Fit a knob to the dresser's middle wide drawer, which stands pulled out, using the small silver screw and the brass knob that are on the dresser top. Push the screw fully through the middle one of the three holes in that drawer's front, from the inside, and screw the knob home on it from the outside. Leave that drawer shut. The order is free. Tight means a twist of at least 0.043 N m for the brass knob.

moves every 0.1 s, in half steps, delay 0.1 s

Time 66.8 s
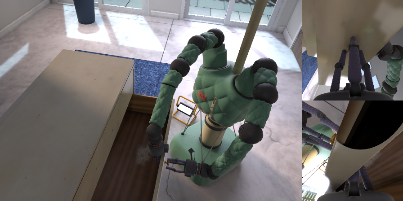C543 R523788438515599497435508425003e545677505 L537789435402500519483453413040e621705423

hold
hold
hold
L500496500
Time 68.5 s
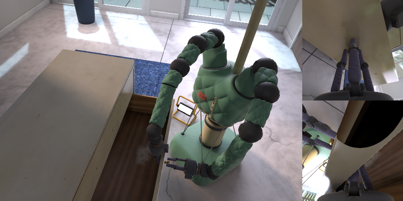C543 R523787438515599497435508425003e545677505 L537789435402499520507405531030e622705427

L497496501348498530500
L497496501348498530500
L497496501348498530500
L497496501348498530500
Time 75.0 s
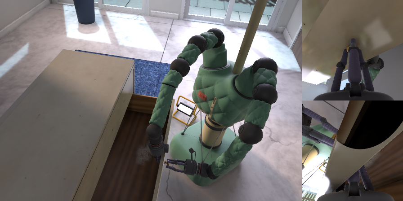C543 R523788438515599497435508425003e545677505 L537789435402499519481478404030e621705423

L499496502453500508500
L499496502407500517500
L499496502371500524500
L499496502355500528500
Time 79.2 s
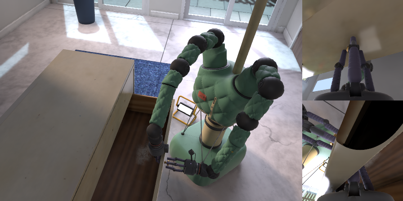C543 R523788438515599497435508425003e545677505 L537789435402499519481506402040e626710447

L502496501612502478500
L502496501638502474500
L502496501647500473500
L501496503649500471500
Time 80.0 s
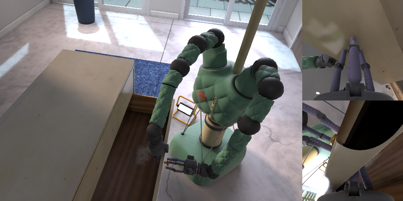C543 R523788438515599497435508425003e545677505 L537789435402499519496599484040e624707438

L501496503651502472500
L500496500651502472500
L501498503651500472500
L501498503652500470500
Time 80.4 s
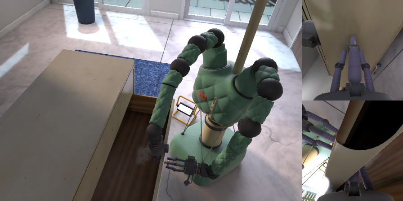C543 R523788438515599497435508425003e545677505 L537789435402499519513570571040e623706432

L501496503652500470500
L500496500650502469500
L499496502649502471500
L500496500649500471500
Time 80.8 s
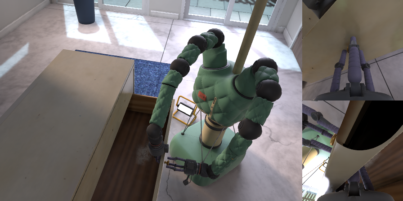C543 R523788438515599497435508425003e545677505 L537789435402500519519491598040e622705429

L501496503651500472500
L501496503651500472500
L500496500651500472500
L500496500652502470500
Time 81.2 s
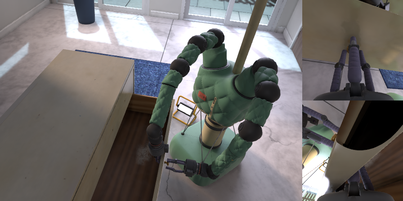C543 R523788438515599497435508425003e545677505 L537789435402499519512419558040e622705427

L499496502652502470500
L501496503651502472500
L501496503651500472500
L501496503651500472500
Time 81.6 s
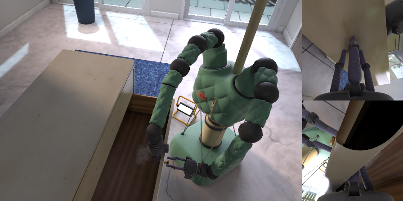C543 R523788438515599497435508425003e545677505 L537789435402499520496403477040e621705425

L500496500652500470500
L499498502652502470500
L499496502625502476481
L499496502580500485500
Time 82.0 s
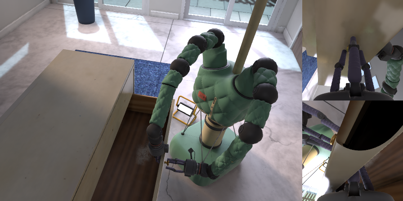C543 R523788438515599497435508425003e545677505 L537789435402500519483454413040e621705423

L501496503
hold
hold
hold
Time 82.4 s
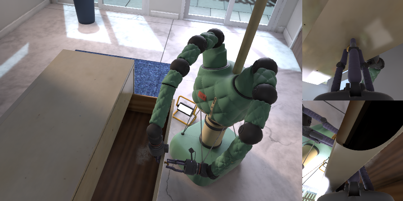C543 R523788438515599497435508425003e545677505 L537789435402499519481478404030e621705423

L500496500475500505500
L500496500431500514500
L499496502388500522500
L499496502362500526500
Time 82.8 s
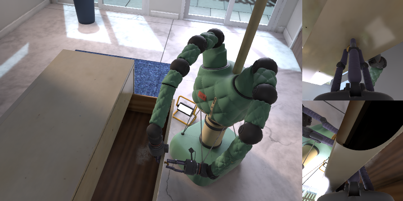C543 R523788438515599497435508425003e545677505 L537789435402499520483459411030e621705423

L499496502353498527500
L499496502349498528500
L499496502348498530500
L497496501348500530500
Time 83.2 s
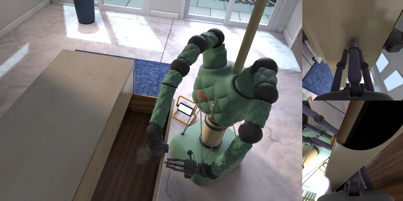C543 R523788438515599497435507425003e545677505 L537789435402500519494405469030e621705425

L497496501348500530500e502506521
L497496501348498530500
L499496502348498530500
L499496502348498530500
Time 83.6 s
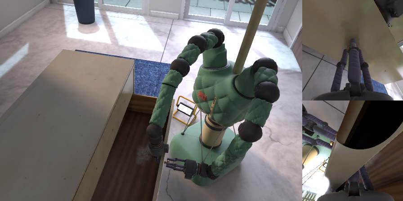C543 R523788438515599497434507425003e545677505 L537789435402499520509409541030e622705427

L499496502349498528500
L499496502348500530500
L499496502348500530500
L499496502348500530500
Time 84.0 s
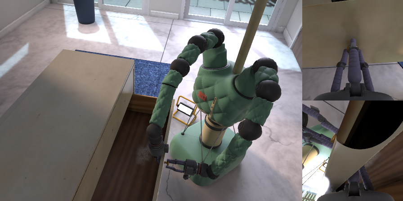C543 R523788438515599497434507425003e545677505 L537789435402500519519482597030e623706430

L499494502348498530500
L499494502348500530500
L499494502348500530500
L499496502348500530500
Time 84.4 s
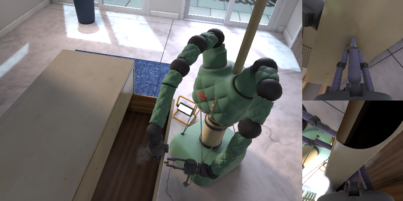C543 R523787438515599497435508425003e545677505 L537789435402500519515563576030e623706433

L499496502348500530500
L499496502348500530500
L499496502349500528500
L499496504349500528500
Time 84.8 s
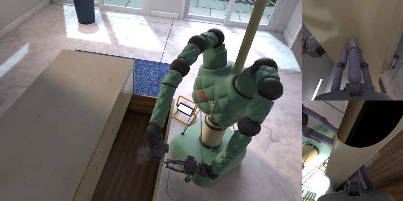C543 R523787438515599497434508425003e545677505 L537789435402499519500600503030e624707437

L499496504349500528500
L499496504348500530500e504516539
L499496502348500530500
L499496502348500530500
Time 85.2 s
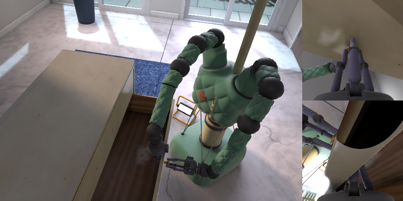C543 R523788438515599497435508425003e545677505 L537789435402500519485568428030e625708443

L499496502373500523500
L499496502418500514500
hold
hold
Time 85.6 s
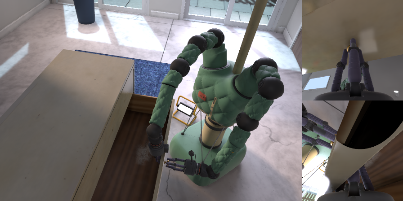C543 R523788438515599497435508425003e545677505 L537789435402500520480509402030e626709446

hold
hold
L499496502500500500510
hold
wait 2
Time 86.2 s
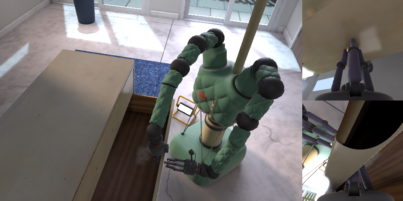C543 R523788438515599497435508425003e545677505 L537789435402500520480506402030e626710447

hold
hold
L499498502506500500500
L499498502547500492500
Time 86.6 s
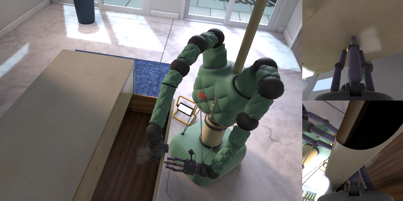C543 R523788438515599497435508425003e545677505 L537789435402500520480506402040e626709447

L501498503591500483500
L502496501627500475500
L502496501643500471500
L502494501649500471500
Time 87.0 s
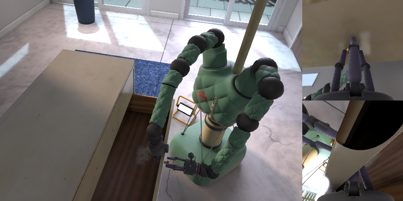C543 R523788438515599497435508425003e545677505 L537789435402500520483553417040e625708442

L501496503649500471500
L501496503651500472500
L501496503651500472500
L502496501651500472500
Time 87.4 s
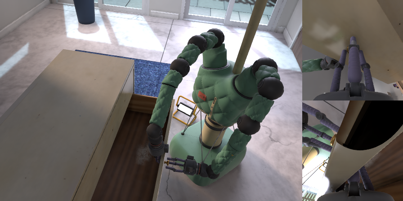C543 R523788438515599497435508425003e545677505 L537789435402499519496599484040e624707437

L502496501651502472500
L500496500651502472500
L499496502651502472500
L501496503650502469500
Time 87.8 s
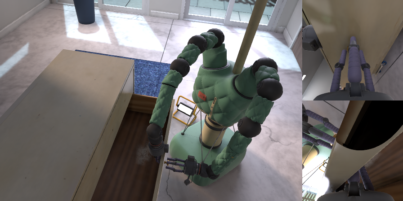C543 R523788438515599497435508425003e545677505 L537789435402499519512577563040e623706433

L501496503650500469500
L501496503650500469500
L501496503652500470500
L499496502651500472500
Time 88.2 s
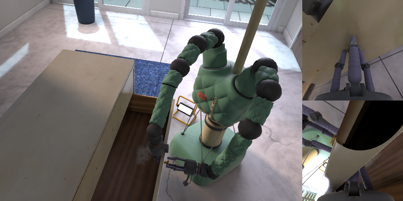C543 R523788438515599497435508425003e545677505 L537789435402500519519502598040e622705429

L500496500651500472500
L499496502651500472500
L499496502651502472500
L501496503651502472500
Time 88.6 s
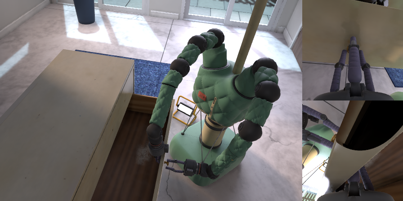C543 R523788438515599497435508425003e545677505 L537789435402500519513426566040e622705427

L501498503651502472500
L501496503651500472500
L499496502652500470500
L499496502652500470500
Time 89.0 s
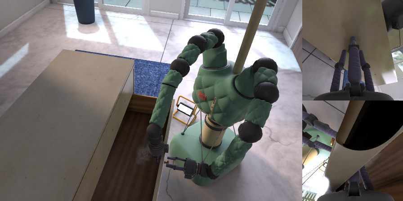C543 R523788438515599497435508425003e545677505 L537789435402499519500400498040e621705425

L500496500649502471500
L502496501649502471500
L501496503642502473481
L501496503605500480500
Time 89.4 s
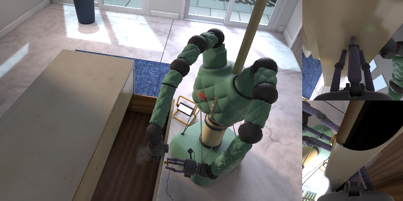C543 R523788438515599497435508425003e545677505 L537789435402500520484444419040e621705423

L499496502560500489500
hold
hold
hold
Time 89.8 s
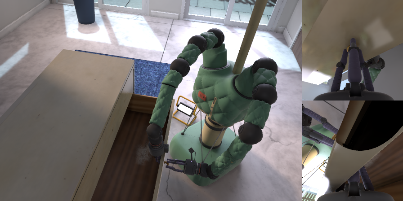C543 R523788438515599497435508425003e545677505 L537789435402499519481478404030e621705423

L500496500491500501500
L500496500453500508500
L499496502407500517500
L497496501373498525500
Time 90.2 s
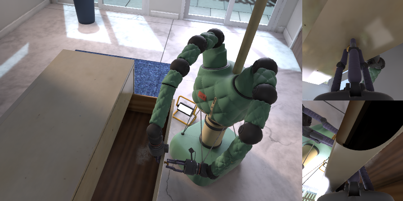C543 R523788438515599497435508425003e545677505 L537789435402499520482466408030e621705423

L497496501355498528500
L497496501351498529500
L497496501349498528500
L497496501348498530500
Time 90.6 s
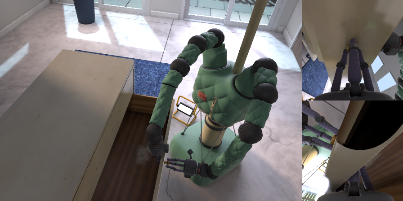C543 R523788438515599497435507425003e545677505 L537789435402500520492409459030e621705425

L497496501348498530500
L497496501348500530500
L497496501349500528500e502504521
L497496501348500530500
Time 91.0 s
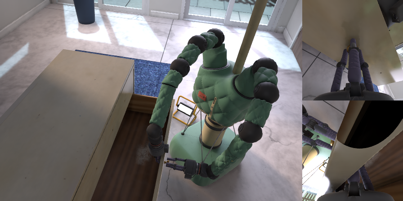C543 R523787438515599497434507425003e545677505 L537789435402500520508409541030e622705426

L497494501348498530500
L497494501348498530500
L497494501348498530500
R505498504 L497494501348500530500
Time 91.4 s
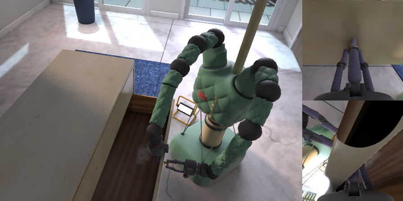C543 R523787438515599497434507425004e545677505 L537789435402500519518462591030e622705429

L497494501348500530500
L499494504348500530500
L499494504348500530500
L499494504348500530500
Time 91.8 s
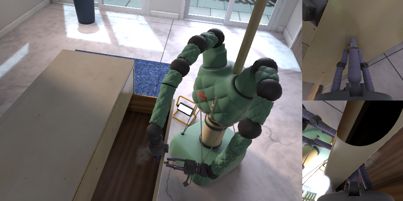C543 R523787438515599497434508425004e545676505 L537789435402500519516554582030e623706433

L499496504348500530500
L499496504348500530500
L499496504348500530500
L499496504349500528500
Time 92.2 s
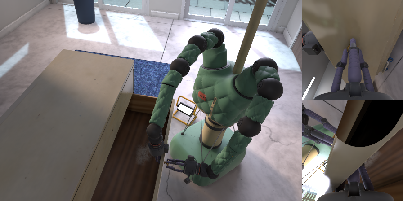C543 R523787438515599497434508425004e545677505 L537789435402499519502599514030e624707437

L497496503349500528500
L497496503349500528500e503514537
L497496503349500528500
L499496504349500528500
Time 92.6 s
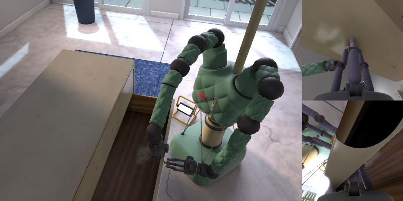C543 R523788438515599497435508425004e545677505 L537789435402499519487575436030e625708442

L497496501356500526500
L497496501395500520500
L497496501440500511500
hold
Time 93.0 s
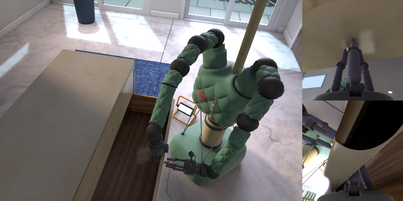C543 R523788438515599497435508425004e545677505 L537789435402499520480512403030e626710446

hold
hold
hold
L499496502500500500510
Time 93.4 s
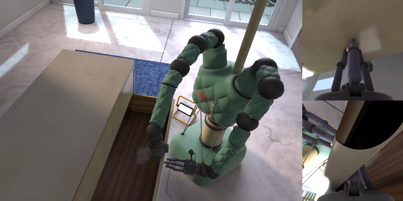C543 R523788438515599497435508425004e545677505 L537789435402500520480506402030e626709446

hold
hold
hold
L499498502
hold
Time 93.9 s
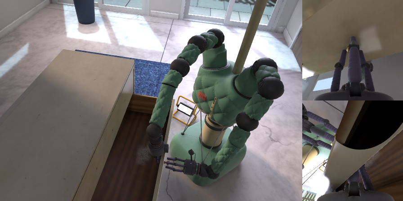C543 R523788438515599497435508425004e545677505 L536789435402499520480506402040e626710446

L499498502525500495500
L501496503569500486500
L501496503612500478500
L502496501638500474500
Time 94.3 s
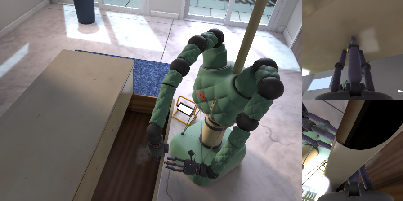C543 R523788438515599497435508425004e545677505 L536789435402500520481518404040e625709445

L502496501647500471500
L502496501649500471500
L501496503651500472500
L501496503651500472500
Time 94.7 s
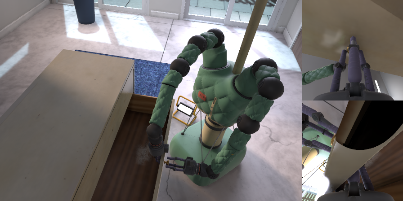C543 R523788438515599497435508425004e545677505 L537789435402500519491588454040e624707438

L501496503651500472500
L501496503651502472500
L502496501651502472500
L500496500652502470500
